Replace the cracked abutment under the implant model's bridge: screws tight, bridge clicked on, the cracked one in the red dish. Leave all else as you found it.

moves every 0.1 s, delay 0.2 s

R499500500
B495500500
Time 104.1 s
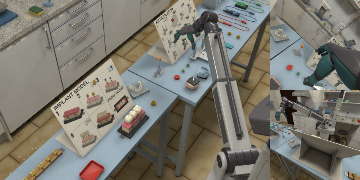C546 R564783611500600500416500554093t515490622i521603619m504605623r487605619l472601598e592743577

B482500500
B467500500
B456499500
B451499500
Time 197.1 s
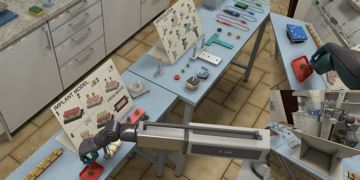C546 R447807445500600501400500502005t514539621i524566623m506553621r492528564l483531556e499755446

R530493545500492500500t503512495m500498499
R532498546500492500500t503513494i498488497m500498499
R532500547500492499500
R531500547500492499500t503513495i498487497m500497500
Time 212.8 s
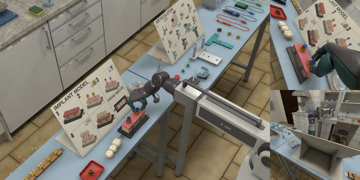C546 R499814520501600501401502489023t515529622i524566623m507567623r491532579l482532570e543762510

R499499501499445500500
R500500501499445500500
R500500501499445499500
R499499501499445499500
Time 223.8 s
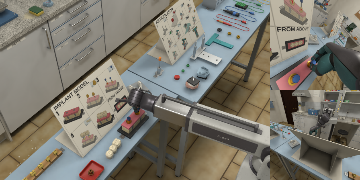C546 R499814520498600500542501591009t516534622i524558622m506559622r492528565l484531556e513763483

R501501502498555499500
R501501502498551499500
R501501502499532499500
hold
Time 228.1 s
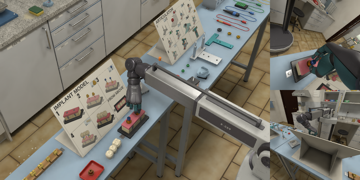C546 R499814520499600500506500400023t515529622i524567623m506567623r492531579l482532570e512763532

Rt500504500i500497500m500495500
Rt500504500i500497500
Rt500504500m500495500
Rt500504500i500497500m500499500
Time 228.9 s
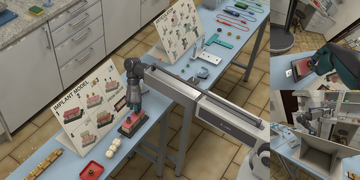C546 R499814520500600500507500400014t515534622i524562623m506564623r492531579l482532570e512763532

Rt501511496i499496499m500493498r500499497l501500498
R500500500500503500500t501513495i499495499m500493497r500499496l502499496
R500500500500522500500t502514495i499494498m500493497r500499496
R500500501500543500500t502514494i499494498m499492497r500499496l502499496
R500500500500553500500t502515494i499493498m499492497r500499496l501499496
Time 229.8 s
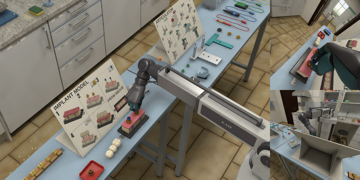C546 R499814520501600500430501429010t516536621i524562623m506561622r492529572l484530562e535763524

R499500501501554501500t501520491r500499496l500500498
R499500501501554501500
R499500501500555500500r500500497l500501499
R499500501500555500500
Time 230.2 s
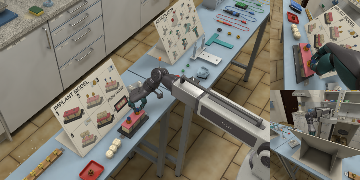C546 R499814520501600499400501504009t516536621i524561622m506560622r492528568l484530559e545763504

R498500502501554500500
R498500502501554500500r500500497l500501499
R499500502501555499500
R499500503501555499500
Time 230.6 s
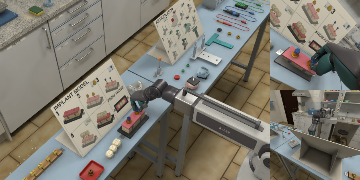C546 R499814520500600498435501576009t516535622i524560622m506559622r492528566l483531558e539763487

R499500503501555499500
R500500503500555498500
R500500503500555498500i499492498m500493497r499501499
R500500503500555498500
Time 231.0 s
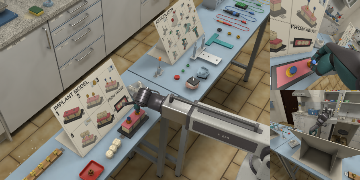C546 R499814520498600499512501599009t515535622i524560622m506559622r492528564l483531556e519763482

R500500503499555498500
R500500503498555498500
R501500503498551499500
R501500502499532499500t505523490i498494498
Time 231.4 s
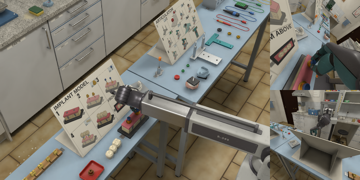C546 R499814520498600501581501558009t513535622i524558622m507560622r492529564l483531556e499763492

R501500502
R502500502499502499500
hold
Rt507523490m499490496
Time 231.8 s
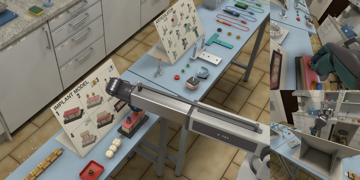C546 R498814520499600501597501524009t512535621i523558622m507561622r492529564l483531556e495763499

Rt506517493i499495499m499493497r500500499
Rt502506498i500498500m500498499
Rt499500500i500501500m500501500r499500500
R501500501t499500500i500501500r499500500
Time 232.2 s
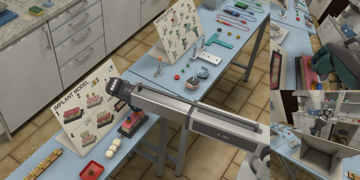C546 R499814520499600501597501523010t512535622i523559622m506561622r492529564l483531556e495763499

Rt500500499i500502500m500501500r500501500
Rt501500499i500502500m500502500r501500500
Rt501498500i500504500m500504500l500500501
Rt501497500
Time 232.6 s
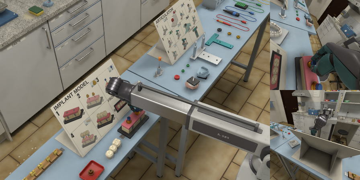C546 R499814520499600501597501523015t511532622i524560622m506562622r492529565l483531556e495763499

Ri500501500r499500500
Rt501498500r499500503l500500502
R500500501500496500500t502499500i500501500m500501500l500499506
R500500501500478500500i500503500r500502509l501499508
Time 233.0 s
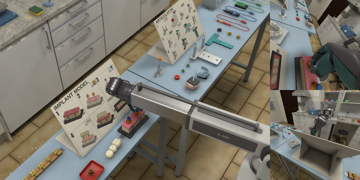C546 R499814520499600500597501523020t512529622i524562622m506566623r492529566l482531557e495763499

R500500500500457499500t502500500l500501506
R500499500500447499500r500502506l500501503
R501499500500445500500i500501500l500501502
R501500500500445501500r500501503l500501506
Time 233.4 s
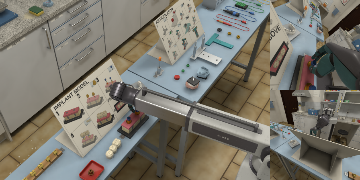C546 R499814520500600499572500570023t515528622i524565622m506566623r492531575l482531565e504763488

R500500500501445501500
R500500500501445501500l500501502
R501500501501445501500l500500501
R501500501500445501500l500500501
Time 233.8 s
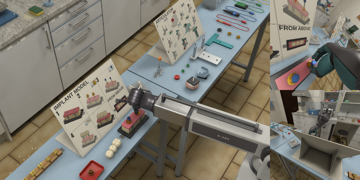C546 R499814520501600499497501600023t515528622i524566622m506566623r492532578l482532570e525763482

R501500501500445501500
R501499502500445502500
R501499502500445502500
R500499502500446501500
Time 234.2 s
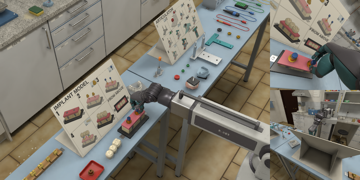C546 R499814520502600500424502565023t515529622i524566622m506566623r492532578l482532570e542763491

R500500502499446501500
R500500502499445501500
R499499502499444501500
R499499502498445501500
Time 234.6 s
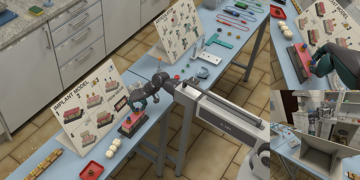C546 R499814520501600501401502489023t515529622i524566622m506567623r492532578l482532570e544763510

R499500501498445500500
R500500501499445499500
R500499501499445499500
R500499501499445499500
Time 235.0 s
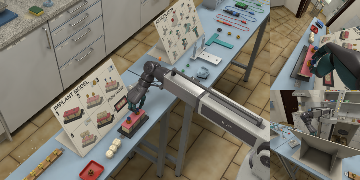C546 R499814520500600502441501419023t515529622i524566622m506567623r492532578l482532570e530763527

R499500501499449499500
R499499501499468499500
R499499501499488499500
hold
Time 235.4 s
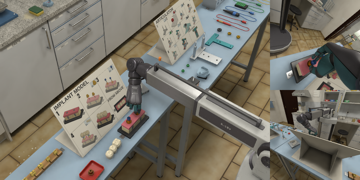C546 R499814520499600501505501400023t515529622i524566622m506567623r492532578l482532570e513763532

Rt500501500i500502500m500499500
Rt500504500i500499500m500496500
hold
Rt500504500i500499500m500496500
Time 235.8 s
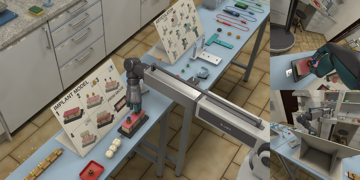C546 R499814520500600500507500400021t515530622i524567622m506565623r492532578l482532570e512763532

Rt500504500i500499500m500495500
Ri500499501m500501500
Rt500503501m500501500
Rt500498500i500497500
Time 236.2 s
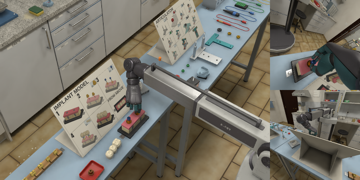C546 R499814520500600500507500400015t515534622i524565623m507563623r492532578l482532570e512763532

Rt500498500i500494499
Ri500494499
Rt500504499i500498500m500497499
Rt501513496i499495499m499493498r500499497l501500498
Rt502520492i498491498m499490496r500499496l501499496
